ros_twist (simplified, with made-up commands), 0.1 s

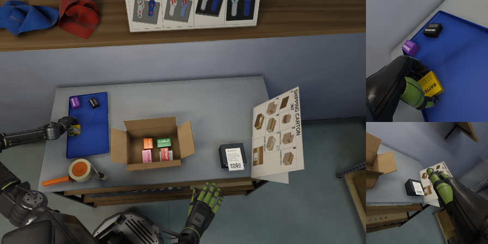R 437 -221 298, 30 5 -95, 93 20 30, 30, tips 55 104 74, 27 144 97, 4 154 102, -18 145 97, -40 122 85. L 340 572 18, 0 0 -100, -73 -69 0, 49, tips 16 -11 124, 21 -76 125, 4 -75 125, -13 -73 122, -27 -90 109. Base. Camera 314 -238 1237, 34 28 -90, 66 -75 1

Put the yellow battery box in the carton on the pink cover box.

right_twist: {linear: {x: 0.000, y: 0.000, z: 0.000}, angular: {x: 0.00, y: 0.00, z: 0.00}}
right_gripper: {position: 0.030}
right_thumb: {thumb_x: 0.000, thumb_y: 0.000, thumb_z: 0.000}
right_index: {index_x: 0.000, index_y: 0.000, index_z: 0.000}
right_middle: {middle_x: 0.000, middle_y: 0.000, middle_z: 0.000}
right_ring: {ring_x: 0.000, ring_y: 0.000, ring_z: 0.000}
right_little: {little_x: 0.000, little_y: 0.000, little_z: 0.000}
left_twist: {linear: {x: 0.000, y: 0.000, z: 0.000}, angular: {x: 0.00, y: 0.00, z: 0.00}}
left_gripper: {position: 0.034}
left_thumb: {thumb_x: 0.001, thumb_y: -0.012, thumb_z: -0.008}
left_index: {index_x: 0.000, index_y: 0.000, index_z: 0.000}
left_middle: {middle_x: 0.000, middle_y: 0.000, middle_z: 0.000}
left_ring: {ring_x: 0.000, ring_y: 0.000, ring_z: 0.000}
left_little: {little_x: 0.000, little_y: 0.000, little_z: 0.000}
cmd_vel: {linear: {x: 0.000, y: 0.000}, angular: {z: 0.00}}
